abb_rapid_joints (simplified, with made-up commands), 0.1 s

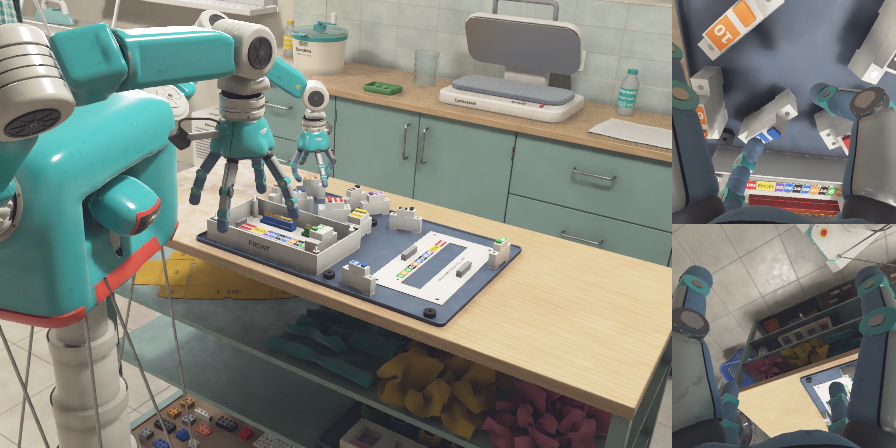R joints 129 58 -95 102 -51 87 155, 391 -150 367, 0 0 -100, 0 100 0, 126, tips 0 -73 123, 72 0 123, 0 72 123, -72 0 123. L joints 52 116 -90 89 -62 57 11, 250 696 97, 1 -1 -100, 82 57 0, 57, tips 0 35 123, 94 0 111, 0 -35 123, -96 0 109. Torso joints 449. Base. Camera 739 -1026 756, -22 89 -40, 97 25 4
T_ROB_R: MoveAbsJ [128.6,58.1,-95.2,102.1,-50.5,87.2,154.5], v10, fine, tool0;
T_ROB_R: g_MoveTo 126.1;
T_ROB_R: Set_thumb [0.0,-72.6,123.2];
T_ROB_R: Set_index [72.4,0.0,123.3];
T_ROB_R: Set_middle [0.0,72.4,123.3];
T_ROB_R: Set_ring [-72.4,0.0,123.3];
T_ROB_L: MoveAbsJ [52.5,115.7,-90.0,89.2,-61.5,57.0,11.2], v10, fine, tool0;
T_ROB_L: g_MoveTo 56.8;
T_ROB_L: Set_thumb [0.0,35.1,123.2];
T_ROB_L: Set_index [93.5,0.0,111.0];
T_ROB_L: Set_middle [0.0,-35.1,122.9];
T_ROB_L: Set_ring [-95.6,0.0,108.7];
Set_torso [448.7];
Set_base [0.0,0.0,0.0];

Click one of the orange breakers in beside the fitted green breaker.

T_ROB_L: MoveAbsJ [50.4,113.1,-92.5,77.4,-54.8,57.7,-8.3], v500, fine, tool0;
T_ROB_L: g_MoveTo 57.0;
T_ROB_L: Set_thumb [0.0,34.8,123.1];
T_ROB_L: Set_index [96.2,0.0,108.3];
T_ROB_L: Set_middle [0.0,-35.4,122.8];
T_ROB_L: Set_ring [-95.8,0.0,108.5];
Set_base [-0.1,0.0,0.0];
